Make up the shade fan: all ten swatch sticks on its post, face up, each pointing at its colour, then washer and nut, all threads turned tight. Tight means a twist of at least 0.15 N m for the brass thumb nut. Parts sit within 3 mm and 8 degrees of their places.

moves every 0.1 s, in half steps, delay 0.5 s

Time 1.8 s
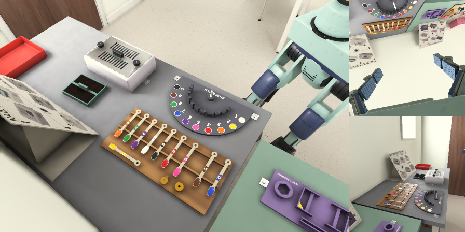C555 R535588419478525406597496476138e597504449

hold
B500499504
B501497516
B503493532
B505490547
B506488558
B506486565
B506485571
B506485571
B506486568
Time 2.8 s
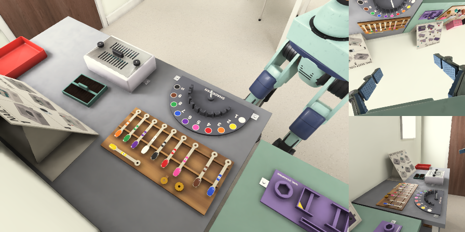C555 R533588413484525405598496482138e594504448

B506487561
B505490549
B504492537
B502496521
hold
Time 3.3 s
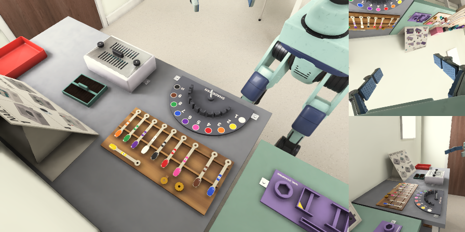C555 R530588393508525404600496508138e581504443

hold
hold
hold
hold
R495504495501498508460
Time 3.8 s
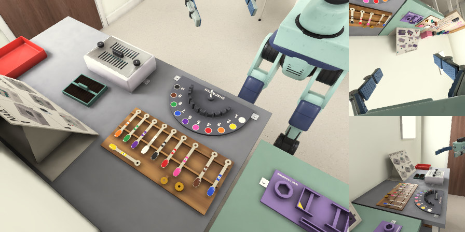C555 R530588382522525406598496522138e572504437

R485508488502496520460
R472516479503494539460
R463522469506490553460
R456526465508484565460
R452528460512482570460
R450528460512480570460
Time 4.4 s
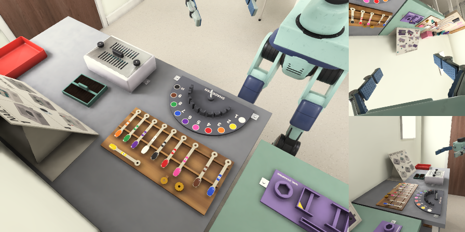C555 R530588382522526406598498522136e572504437

R450528460514478570460
R450530460516476570460
R452528460516474568500
R452528460518472569500
R452530460520470567500
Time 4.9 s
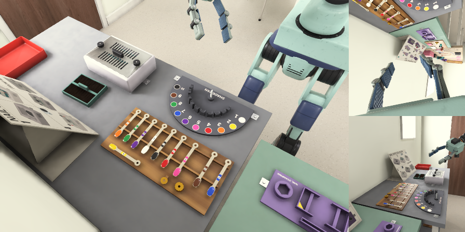C555 R520594373516541410583543534070e572504433

R452528460523468563500
R452528460525468561500
R453528458527464562500
R455528458529462560500
R454530460534462556500
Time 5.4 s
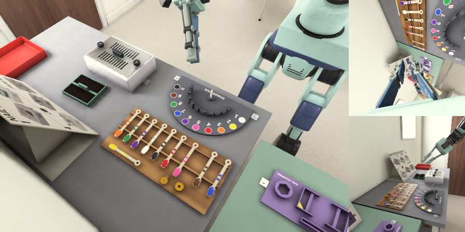C555 R507602362504559419531576557016e570504428

R454528460536462553500
R455526458536460549500
R456526461537460543500
R462524467534466534500
R469518474531472528500
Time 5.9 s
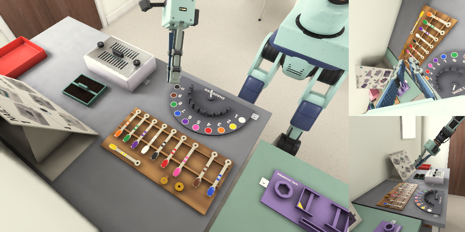C555 R496609352491573432473564572016e568505421

R480512483522480519500
R489506491513488510500
R494504497505496505500
hold
hold
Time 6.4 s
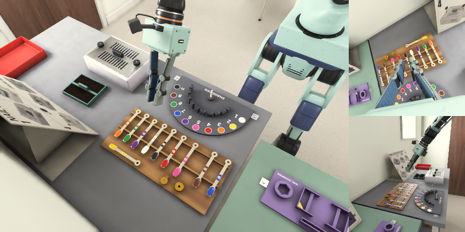C555 R483617340477586454425514564016e563508407

hold
hold
R500508500e498508504
R500522500e498524504
R500538500e500538500
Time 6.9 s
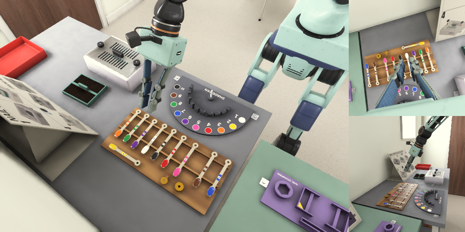C555 R480619338473588461418500557016e563509401

R500550498e498546500
R500554500e494548499
R500548500e498544500
R500542500e500542500
R500540500e500542500
R500540500e502540500
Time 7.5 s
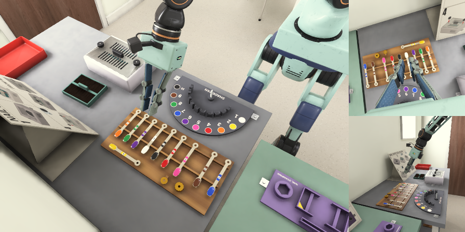C555 R480623338473588461418500557016e562514402

R500540500e500540500
R500538500e502540500
R500528500e506536501
Re506520501
hold
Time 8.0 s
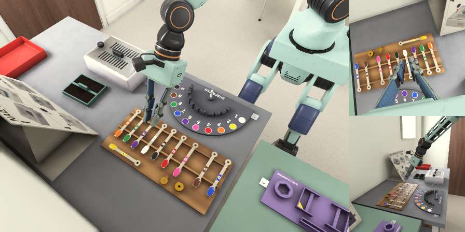C555 R480637338473588461418500557016e562526402

hold
hold
hold
R502510498
R503518494500498500500
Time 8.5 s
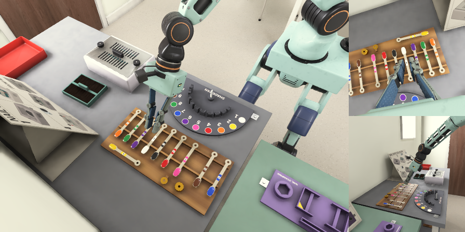C555 R480645337473588461418500557016e563535402

R503528492
R503534494500498500500
R502540496
R500536498
R500528498
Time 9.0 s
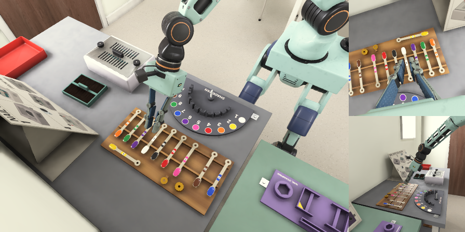C555 R480646337473588461418500557016e562535402

R502520500500498500500
hold
hold
R500500500
hold
